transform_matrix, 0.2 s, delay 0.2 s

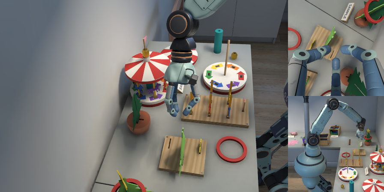R 509 107 224, 16 47 -87, 94 -34 -1, 24, tips 0 -20 146, 17 10 146, -17 10 146. Base. Camera 591 633 832, 2 -71 -71, -99 10 -12
matrix: 0.296 0.941 0.163 0.509 0.816 -0.338 0.469 0.107 0.497 -0.006 -0.868 0.224; gripper: 0.024; thumb: 0.000 -0.020 0.146; index: 0.017 0.010 0.146; middle: -0.017 0.010 0.146
base: 0.000 0.000 0.000

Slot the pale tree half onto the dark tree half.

matrix: 0.294 0.941 0.167 0.503 0.807 -0.338 0.484 0.124 0.512 -0.008 -0.859 0.210; thumb: 0.000 -0.021 0.146; middle: -0.018 0.010 0.146
